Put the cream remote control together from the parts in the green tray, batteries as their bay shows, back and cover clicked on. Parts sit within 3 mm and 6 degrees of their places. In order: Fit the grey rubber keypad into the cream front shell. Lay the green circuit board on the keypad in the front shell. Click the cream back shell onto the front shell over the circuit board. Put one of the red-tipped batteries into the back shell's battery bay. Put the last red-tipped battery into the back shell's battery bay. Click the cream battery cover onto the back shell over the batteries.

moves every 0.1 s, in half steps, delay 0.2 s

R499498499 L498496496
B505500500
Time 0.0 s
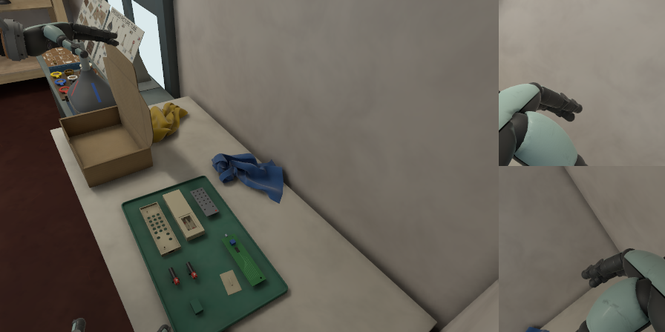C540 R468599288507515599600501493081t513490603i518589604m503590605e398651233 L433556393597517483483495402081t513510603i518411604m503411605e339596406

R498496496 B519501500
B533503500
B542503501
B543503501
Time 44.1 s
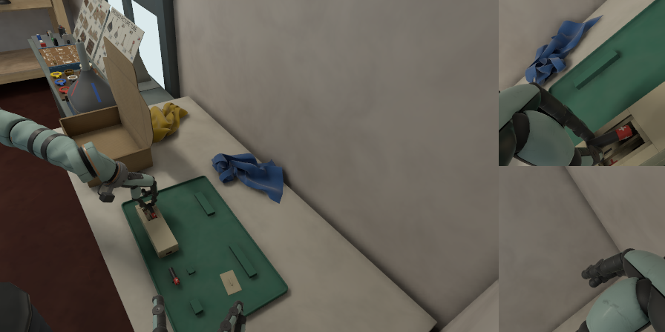C540 R489599295506515599600501493081t513490603i518589604m503590605e419651240 L443660392510599494422504437001t513471604i514452606m506463557e350610406

L503496494
L501498496
hold
hold
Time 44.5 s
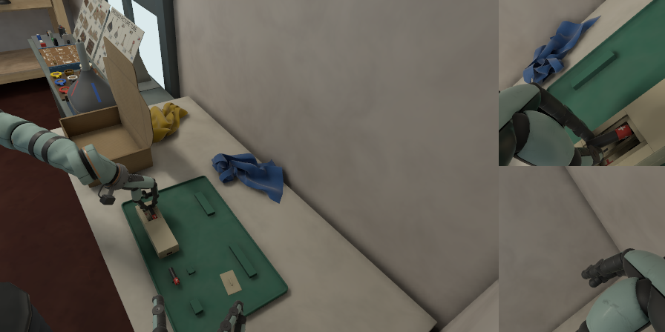C540 R489599295506515599600501493081t513490603i518589604m503590605e419651240 L443660391510599494422504437001t513471604i514452606m506463557e351611406

Lt500498499i500502499
Lt501500500i500501500
Lt500501500i500499500
Lt500502500i500498500
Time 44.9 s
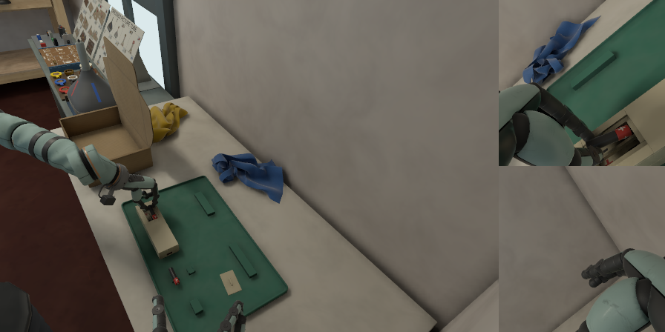C540 R489599295506515599600501493081t513490603i518589604m503590605e419651240 L443660391510599494422504437001t513472604i514452605m506463557e351612405

Lt500502500i500497500
Lt500503500i499496500
hold
Lt501500500i499496500
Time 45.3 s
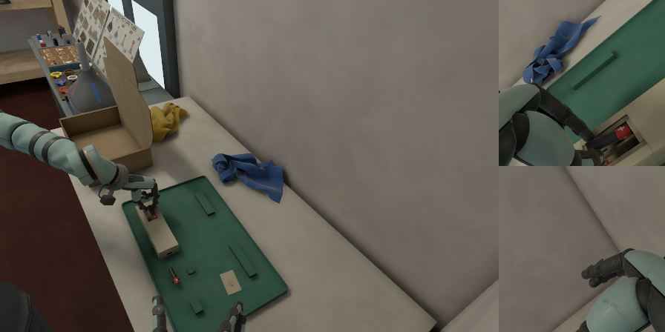C540 R489599295506515599600501493081t513490603i518589604m503590605e419651240 L443660391510599494422504437004t512474604i514451605m506463557e351612405

L497490500t500499500
L494478503t500499500i500497501
L490470508i500498500m500500502
L484468515i500499500m500499503
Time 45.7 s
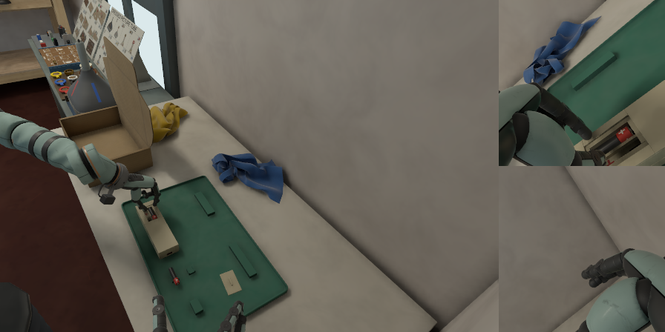C540 R489599295506515599600501493081t513490603i518589604m503590605e419651240 L443658392510599494422504437007t513474604i513446605m506463557e350610406

L485474513i500501500
L492486506t500501500m499500502
Lm499500502
L500496497500500500500
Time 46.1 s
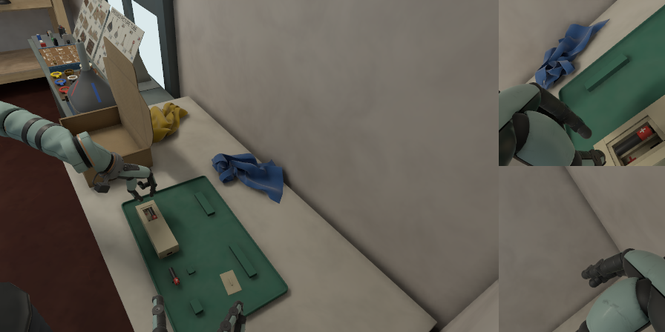C540 R489599295506515599600501493081t513490603i518589604m503590605e419651240 L441654394510599494422504437008t513474604i513446606m506463559e348605408

Lm500500502
L502494489499500499500t500502500i500498499
L510488474497502497500
L526484448493504496500
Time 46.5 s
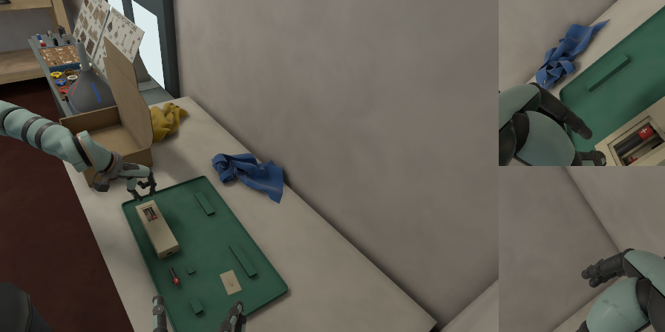C540 R489599295506515599600501493081t513490603i518589604m503590605e419651240 L441654394510599494422504437008t513475604i513446606m505463562e348604408

L541486419488508495500
L550492400485508492500
L555496391484508491500
L555502391483510492500
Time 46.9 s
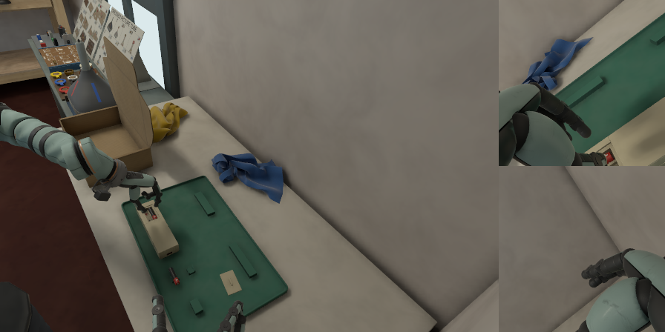C540 R489599295506515599600501493081t513490603i518589604m503590605e419651240 L448652380513598487420503440011t512477604i513445605m505463562e355611407

L553512394484510494500
L544520410487508494500e557552457
L528526436491506495500
L515520465494504497500
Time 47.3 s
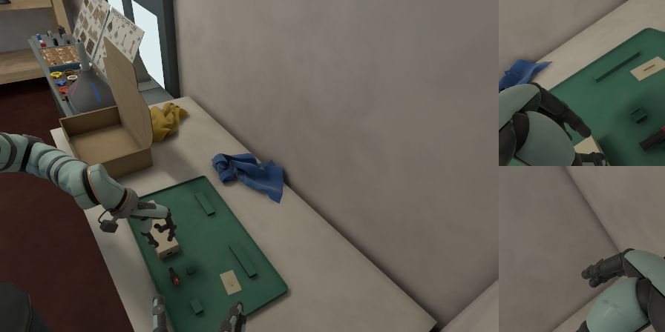C540 R489599295506515599600501493081t513490603i518589604m503590605e419651241 L460654356517595475416500446011t512477604i513445605m505463562e372628399

L504508487
L498500496499500499500
L499498499
hold
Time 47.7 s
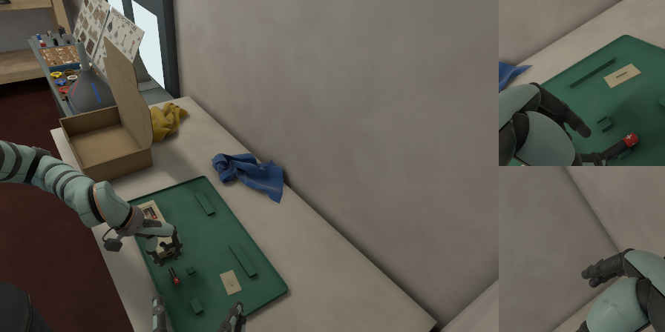C540 R489599295506515599600501493081t513490603i518589604m503590605e419651240 L464658350518594471415500448011t512477604i513445605m505463562e377633394

L500504500
L500514500500498500500
L500520497
L501524496
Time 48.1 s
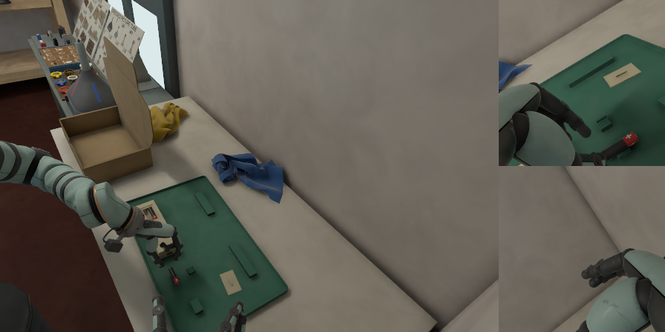C540 R489599295506515599600501493081t513490603i518589604m503590605e419651240 L464659350518594471415500447011t512477604i513445605m505463562e376633393

L501522496
L501518496
L500512497
hold
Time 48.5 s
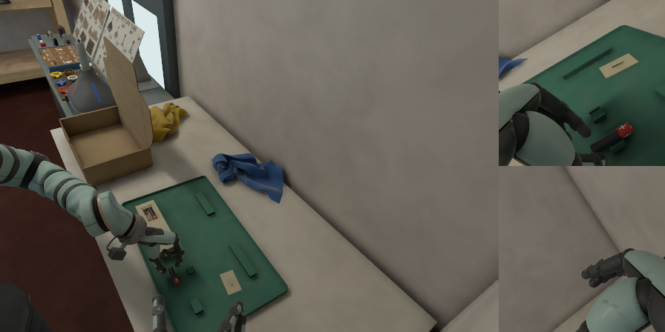C540 R489599295506515599600501493081t513490603i518589604m503590605e419651240 L464665349518594471415500447011t512477604i513445605m505463562e375635392

hold
Lt500497500
Lt500495500i499503500
hold
Lt500496500
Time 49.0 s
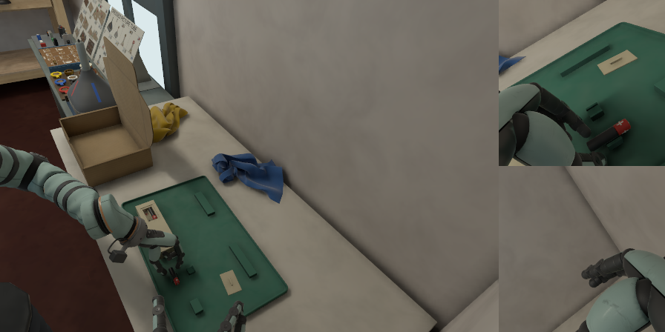C540 R489599295506515599600501493081t513490603i518589604m503590605e419651240 L464666349518594471415500447009t513476604i513445605m505463562e375635391

Lt500496500i500503500
Lt500496500i500503500
Lt500496500i500503500
Lt500496500i500504500
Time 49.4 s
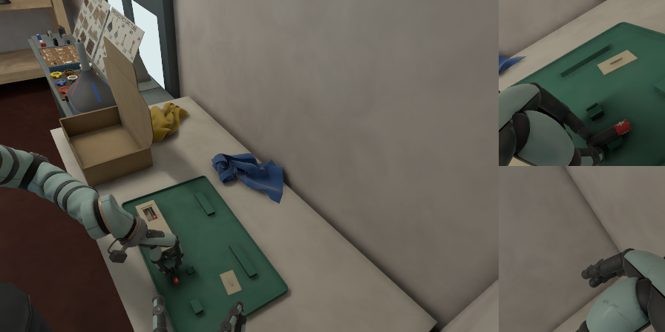C540 R489599295506515599600501493081t513490603i518589604m503590605e419651240 L464666349518594471415500447002t513471604i513448605m505463562e375635391

Lt500498499i500502499
Lt501495498i501505498m500500497
hold
Lt501493498i501506499
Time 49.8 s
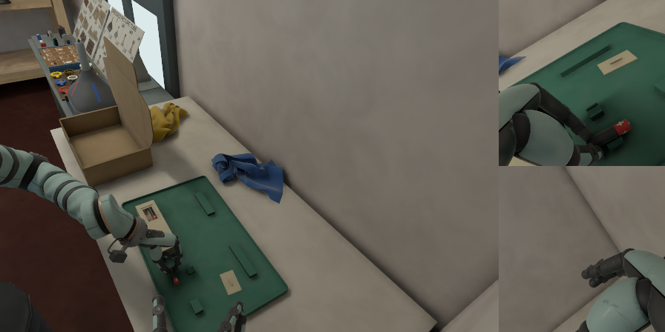C540 R489599295506515599600501493081t513490603i518589604m503590605e419651240 L464666349518594471415500447001t513469605i513449605m505463562e375635391

Lm500500497
hold
Lm500500497
L500494497
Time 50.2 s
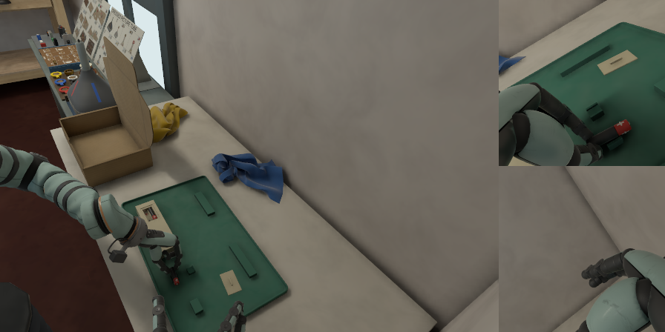C540 R489599295506515599600501493081t513490603i518589604m503590605e419651240 L464666349518594471415500447000t513469604i513450605m505463558e375635391

L499482499
L499466499
L497446500501504499500
L497434503503512500500e521470530
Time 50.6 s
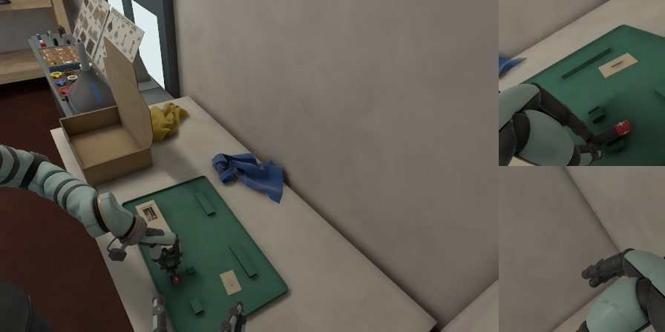C540 R489599295506515599600501493081t513490603i518589604m503590605e419651240 L464663349518594471415500447000t513468604i513450606m505463556e375635391

L495448509504528501500
L491472516506544503500
L486488522507564504500
L483496528509578502500
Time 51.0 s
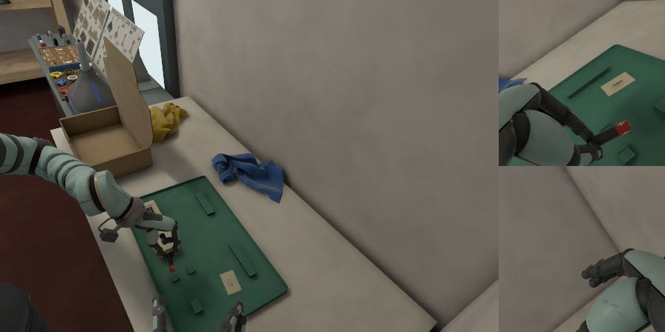C540 R489599295506515599600501493081t513490603i518589604m503590605e419651241 L463652351512595471406501465000t513468604i513450606m505463556e377625401

L483496531508584500500e490414547
L482496532510588498500e500428533
L482494532510588495500e508448521
L482494532508588494500e518470510
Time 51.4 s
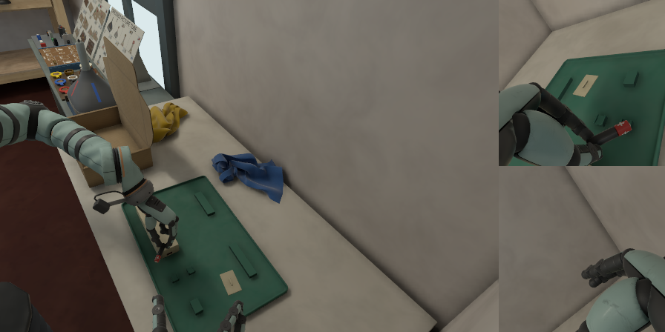C540 R489599295506515599600501493081t513490603i518589604m503590605e419651240 L459652358493597477404500528000t513468604i513450606m505463556e375607411

L483496531507588493500e524490503
L482498529507590493500e532502497
L479498529505590491500
L477496531504590490500
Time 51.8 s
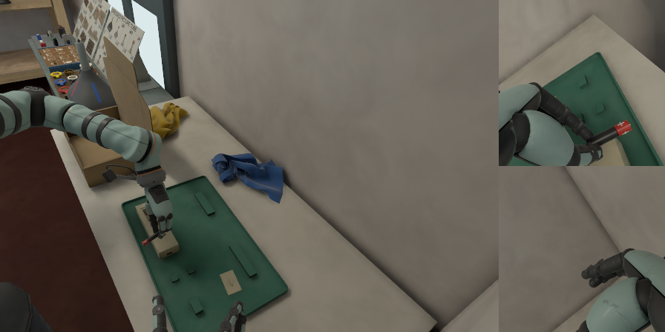C540 R489599295506515599600501493081t513490603i518589604m503590605e419651240 L455652365488599488436501577000t513468604i513450606m505463556e378603412

L477498531502590491500
L477498531502590491500
L476498530501588490500
L477498531498588490500
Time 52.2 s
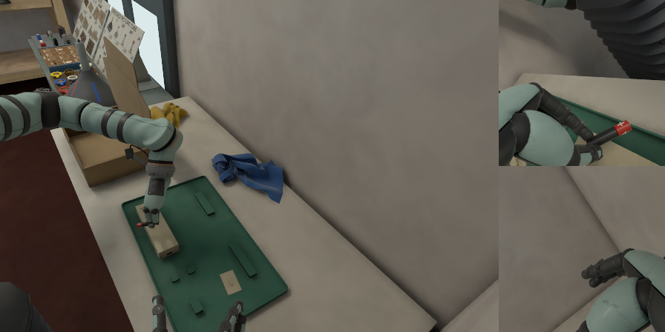C540 R489599295506515599600501493081t513490603i518589604m503590605e419651240 L450652372492600498499502600000t513468604i513450606m505463556e385603412

L479498529497584492500
L481500526497578494500
L486504522497562497500
L489510515497544497500
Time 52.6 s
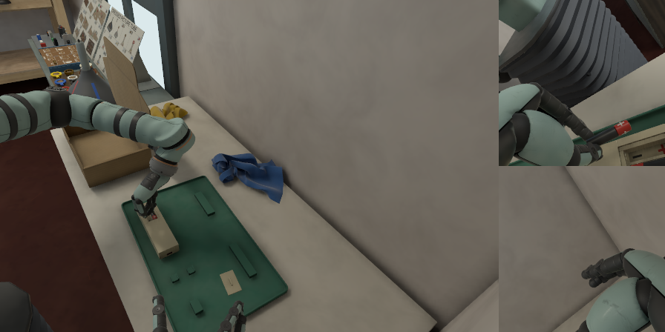C540 R489599295506515599600501493081t513490603i518589604m503590605e419651240 L446652380499600498565502576000t513468604i513450606m505463556e394600411

L490516508499526499500
L496518502500510500500t500495499i501507498m500500499
L499510499
L497502497
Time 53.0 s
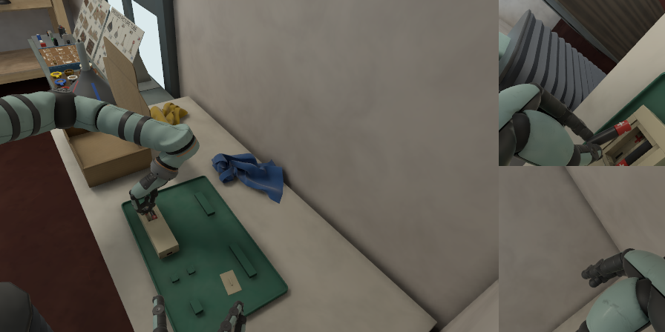C540 R489599295506515599600501493081t513490603i518589604m503590605e419651240 L444655383500600496580502560000t513468604i513450606m505463556e395601410

hold
hold
L503502497501496501500
L506508497501490501500
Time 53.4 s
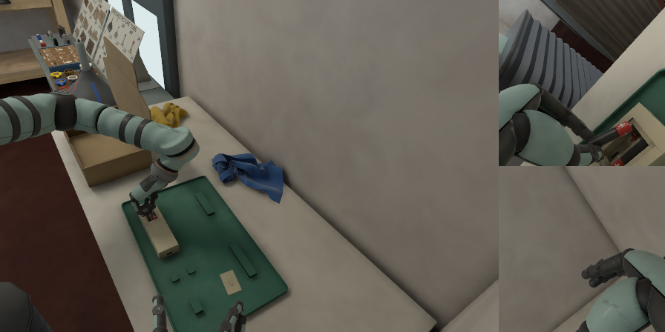C540 R489599295506515599600501493081t513490603i518589604m503590605e419651240 L444656383500600496580502559000t513469605i513451605m505463555e395602410

L504510496501490501500
L501510496500494500500
L500508497501496499500
L500506497
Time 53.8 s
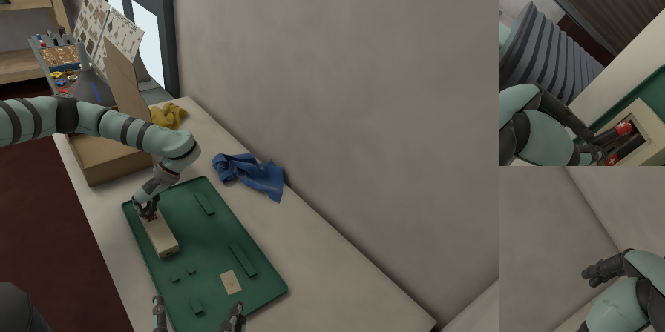C540 R489599295506515599600501493081t513490603i518589604m503590605e419651240 L445659382499600497577503564000t512469605i513451605m505463555e396604409

L497502500
L496500504
L496500504t502493498i501505498
hold
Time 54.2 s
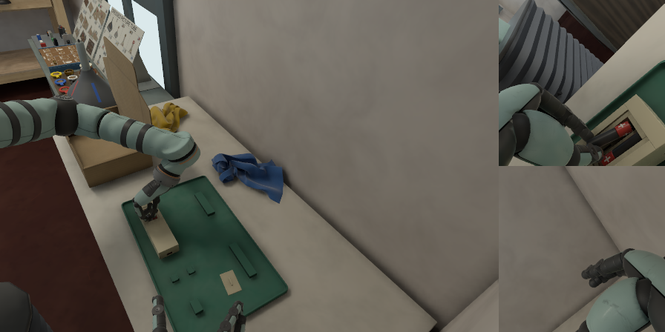C540 R489599295506515599600501493081t513490603i518589604m503590605e419651240 L445660382500600497576502565000t512469605i513451605m505463555e396605408

L496500502
hold
hold
hold
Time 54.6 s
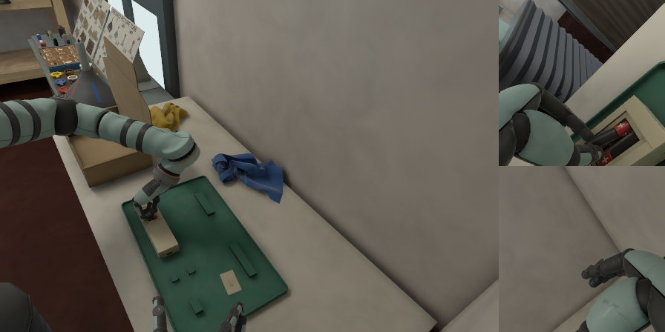C540 R489599295506515599600501493081t513490603i518589604m503590605e419651240 L445660383500600497576502565000t513469605i514450605m505463555e395605409

Lt501497499i500503499
Lt500499500i500500501
Lt500501500i500499500
Lt500501500i500498500
Lt500502500i500497500
Lt501502500i500496500
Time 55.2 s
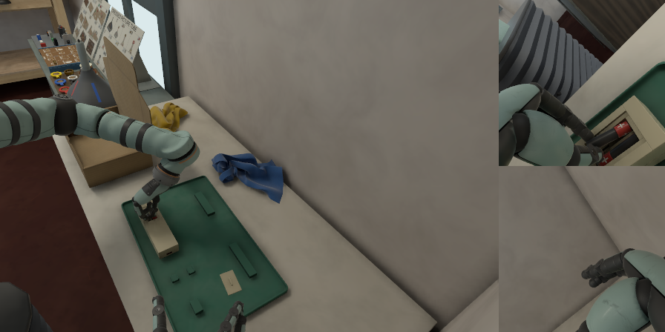C540 R489599295506515599600501493081t513490603i518589604m503590605e419651240 L445660383500600497576502565002t512471605i513450605m505463555e395605409

Lt501503499i500495500
Li500495500
Lt500501500i500495501
hold
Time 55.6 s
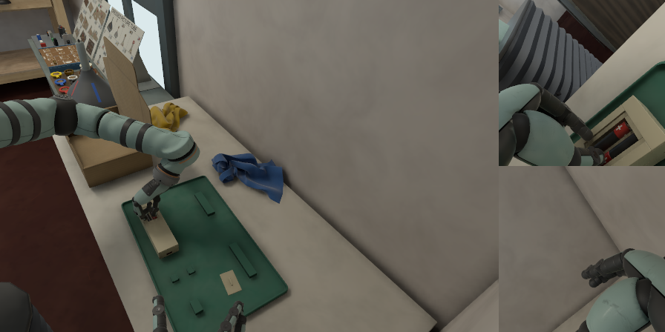C540 R489599295506515599600501493081t513490603i518589604m503590605e419651240 L445660383500600497576502565004t513473605i514449604m505463555e395605409

L500492497i500495501
L503480494i499496501
L507470490t500502500i499500500m500500502
L512468481t500501500i499503500m500500504
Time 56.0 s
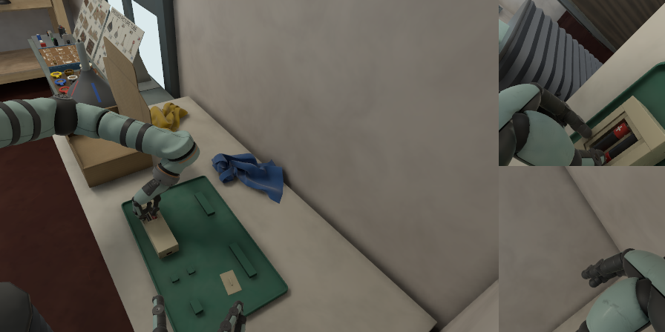C540 R489599295506515599600501493081t513490603i518589604m503590605e419651240 L445660383500600497576502565008t513474605i514444605m505463555e395604409

L510474482m500500502
L505486491m500500502
Lm500500502
hold
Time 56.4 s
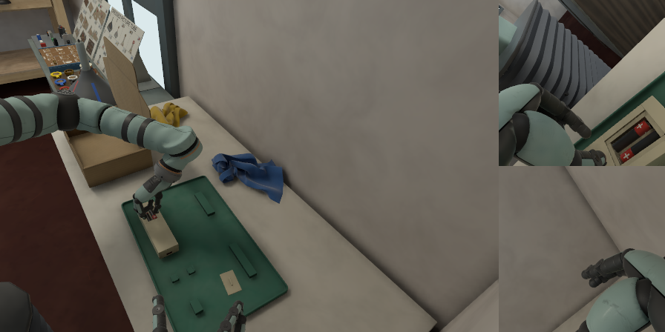C540 R489599295506515599600501493081t513490603i518589604m503590605e419651240 L447654380500600498576502565008t513475605i513445605m505463558e397601409

Lm500500502
Lt500501500i500499501
Lt500508501i500490502
Lt500521501i500478501m500500501
Lt500530499i500471498m500500502
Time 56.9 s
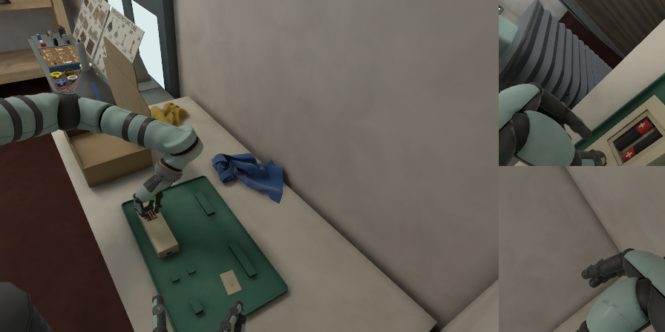C540 R489599295506515599600501493081t513490603i518589604m503590605e419651240 L447654380500600497576502565008t513475605i513445606m505463560e398601409

Lt500527497i500475496
hold
Lt500508498
hold
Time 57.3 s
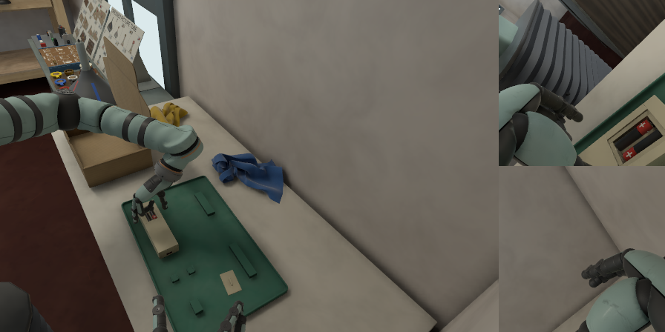C540 R489599295506515599600501493081t513490603i518589604m503590605e419651240 L447654380500600497576502565050t512502605i512417605m505463562e398601409

hold
L504488493501492501500t500497501i500504501
L511480488503482503500t500491499i500511498e507500498
L520480483504466504500t500486495i500518489
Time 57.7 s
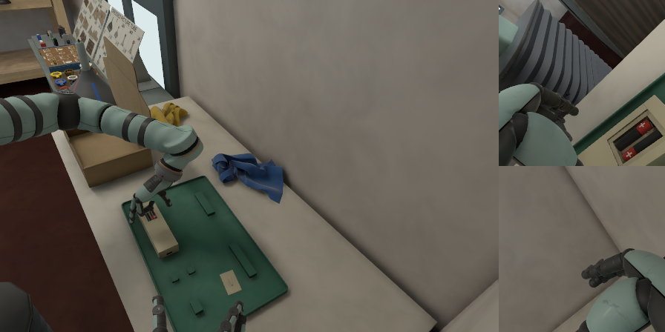C540 R489599295506515599600501493081t513490603i518589604m503590605e419651240 L447654380500600497576502565061t512510603i512411603m505463562e398601409

L531484474505448507500t500485488i500515487
L542488468506434511500t501489488i501510490
L549494464508422512500t501489492i501510497
L552498463505416513500t501489497i501510500
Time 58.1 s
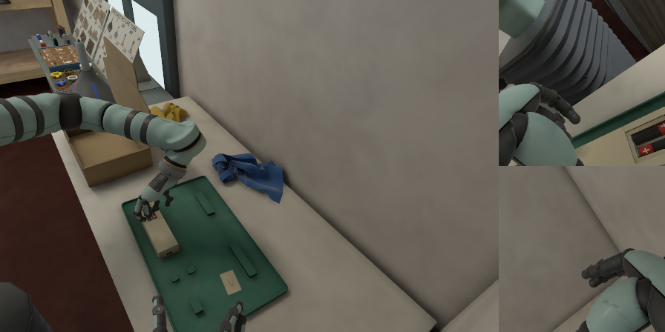C540 R489599295506515599600501493081t513490603i518589604m503590605e419651241 L452651377496600500557502582037t512496599i513430595m505463562e399601409

L553498462502416513500t501491498i502512500
L553498462499416513500t501494499i501505500
L552496463496414513500t501492500i500505500
L551498465495414512500t501494500i500503500
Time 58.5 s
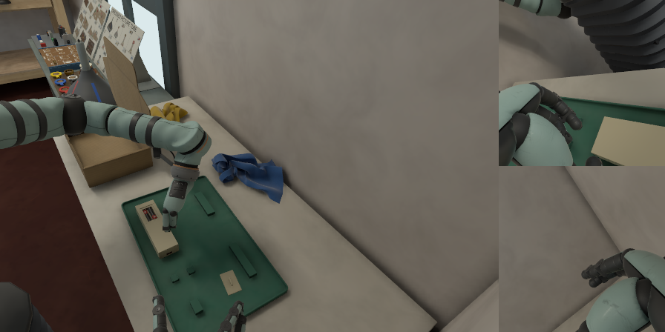C540 R489599295506515599600501493081t513490603i518589604m503590605e419651241 L465651368483599497490501599016t514482591i514443592m505463562e402604407

L551498465493414510500t500497499i500503499
L551498465491414510500t500494496i502512494m500500498
L549498464489414509500t500500499i500501500m499500500
L549498464486414506500t500498499i500502499m499500500e500512494
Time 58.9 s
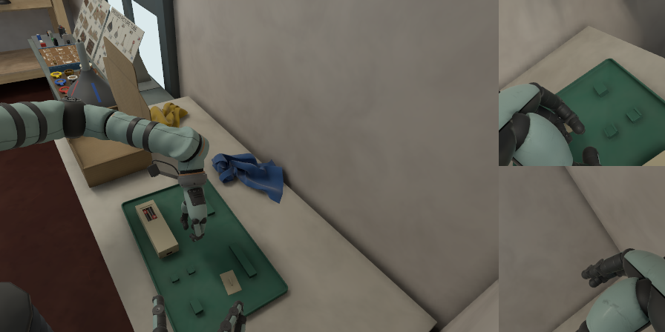C540 R489599295506515599600501493081t513490603i518589604m503590605e419651241 L475651361480596483437500578008t514476591i515446592m505463562e401605407

L548498462486414504500t500501502i499495503m500500501e504520490
L546502461487416502500e509530481
L545508462487418499500e514548470
L538528467487426496500
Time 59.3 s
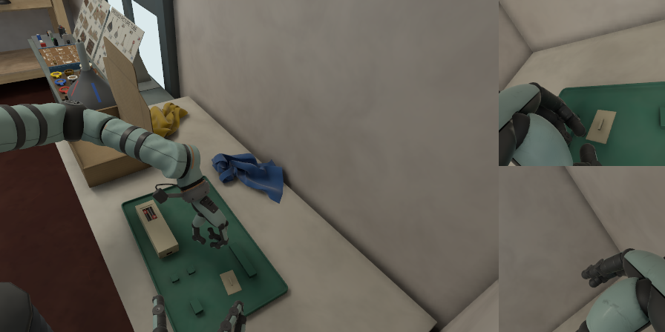C540 R489599295506515599600501493081t513490603i518589604m503590605e419651241 L487651353491593464403499523004t514474589i515450590m505463562e402607405

L531548472490440493500
L520546481494458495500
L511534488497474497500
L504518493
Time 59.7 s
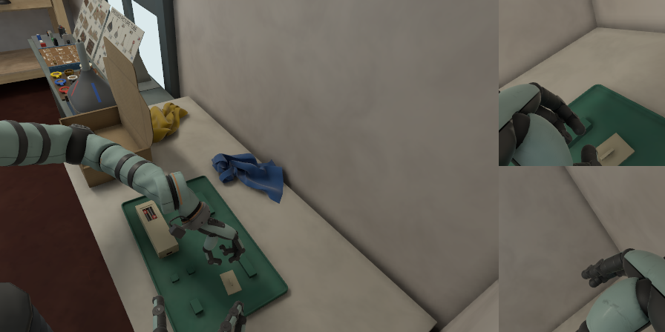C540 R489599295506515599600501493081t513490603i518589604m503590605e419651241 L497657346514589456405499469006t514474591i515448592m505463562e404620397

L500504497501496499500
L499498499
hold
L497500497
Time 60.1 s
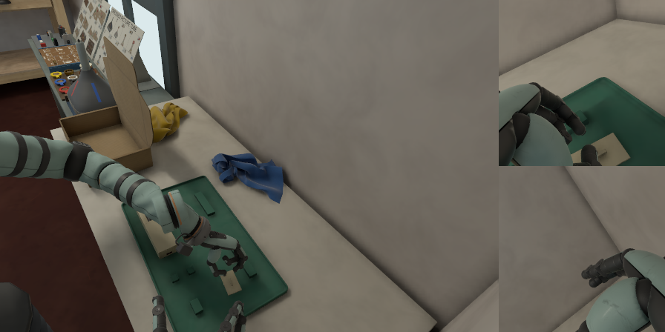C540 R489599295506515599600501493081t513490603i518589604m503590605e419651241 L499662345520588456409500458006t514474591i515448592m505463562e404626392

L498508496
L501518493
L501522493500498500500
L503524494
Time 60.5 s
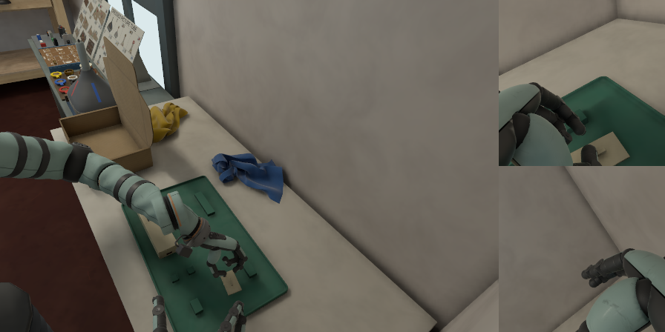C540 R489599295506515599600501493081t513490603i518589604m503590605e419651241 L499663344520588456409500458006t514474591i515448592m505463562e404626391

L501520493
L500516494
hold
L499500499503500500500
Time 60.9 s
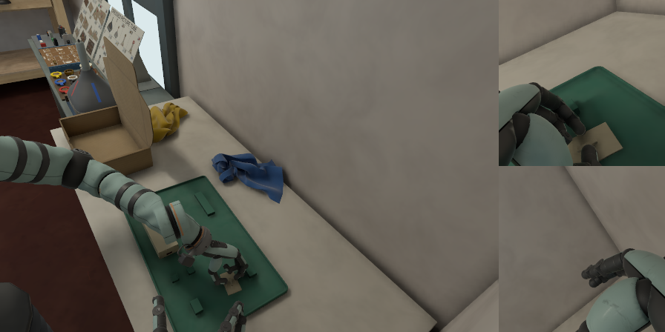C540 R489599295506515599600501493081t513490603i518589604m503590605e419651241 L499670343520588456410500457006t514474591i515448592m505463562e404629388

Lt500496500i500503500
L499500499500500500500t500494500i500505500
hold
Li501505500
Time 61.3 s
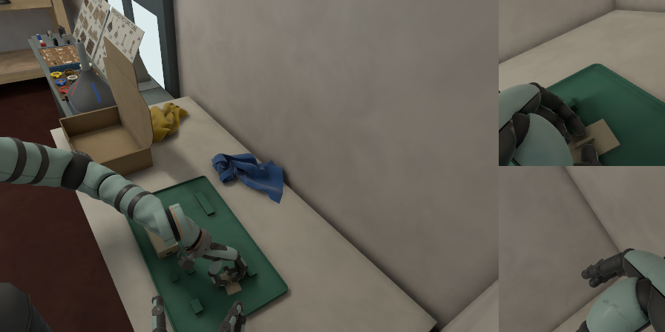C540 R489599295506515599600501493081t513490603i518589604m503590605e419651241 L499670343520588457410500457005t515474590i515448592m505463562e404629388

Lt500498500i501505500
Lt500498500i501505500
Lt500497500i499500500
Lt499497500i499499500
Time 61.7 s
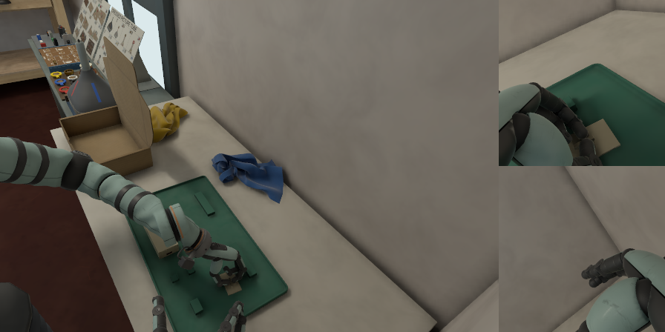C540 R489599295506515599600501493081t513490603i518589604m503590605e419651241 L500670343520588457410500457000t515468590i516454592m505463562e404629388

Lt499500499i500502499
Lt500499499i501505498m500500498
Lm500500497
Lt500498499
Lt500497498i501505497m500500497
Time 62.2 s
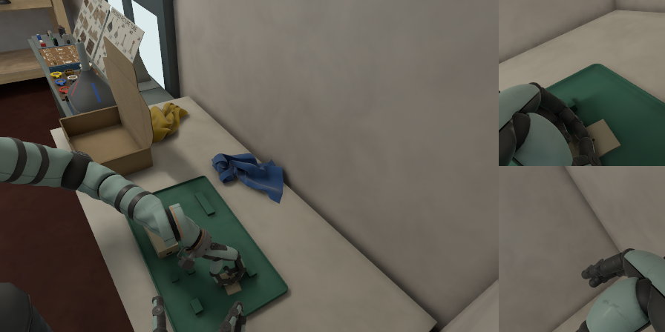C540 R489599295506515599600501493081t513490603i518589604m503590605e419651241 L500670343520588457410500457000t515468590i516455592m505463561e404629388

hold
Lm500500497
L499496499
L499484499
L499468499t500497499i500504499m500500498
L496448499t500498499i500502499
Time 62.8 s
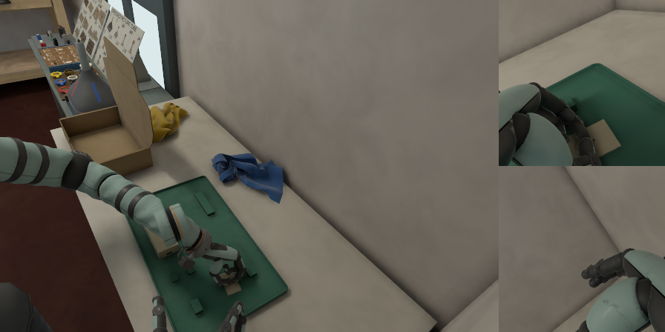C540 R489599295506515599600501493081t513490603i518589604m503590605e419651241 L500670343520588457410500457000t515468590i516455591m505463557e404629388

L490436505m500500499
L471450520500496500500m500500501e483476531
L448472539500494500500
L426488555500492500500i501503499
